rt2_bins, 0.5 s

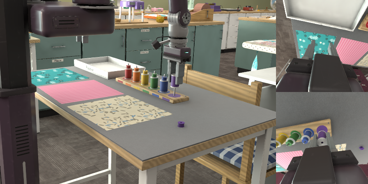R 400 -177 75, 0 0 -100, -1 -100 0, 30. L 312 363 160, 0 0 -100, -1 -100 0, 46. Base. Camera -456 -1074 378, 58 76 -28, 80 -60 3

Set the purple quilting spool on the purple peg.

0 128 128 118 128 128 128 182 128 128 128 128 128 128 129 128 128 128
